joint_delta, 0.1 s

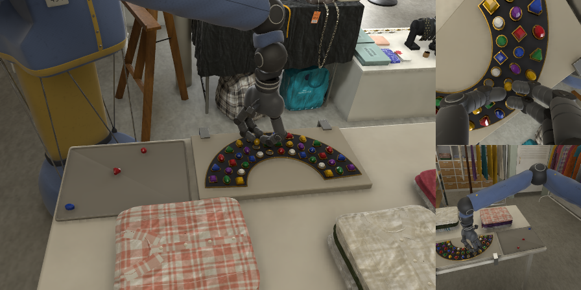R joints 108 0 -118 74 -68 25 -24, 857 141 29, -1 0 -100, -99 -14 1, 5, tips 0 -16 159, 15 15 160, -15 8 159. Torso joints 521. Base. Camera 1338 -530 725, -52 54 -66, 70 71 3

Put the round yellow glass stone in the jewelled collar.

R496501500500501497504495t500503498i500496499m500500500
